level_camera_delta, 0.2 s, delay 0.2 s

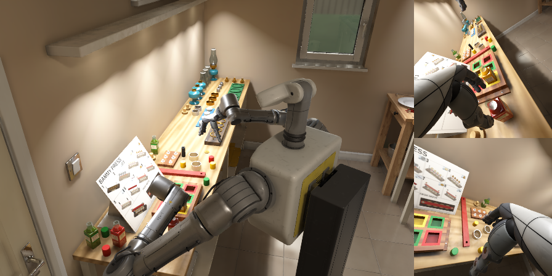R 13 766 1429, 0 100 0, -74 0 68, 104, tips 9 -10 133, 25 112 135, 7 113 135, -11 113 131. L -151 929 1066, 0 100 0, 0 0 -100, 65, tips 12 -10 134, 26 -91 136, 7 -91 136, -11 -43 71. Base. Camera 1915, 0 48 88, 100 0 0

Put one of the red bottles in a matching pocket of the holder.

R500500499500500500500 L500507499500500500495t501496500i500504500m500504500r500500500 B500500500
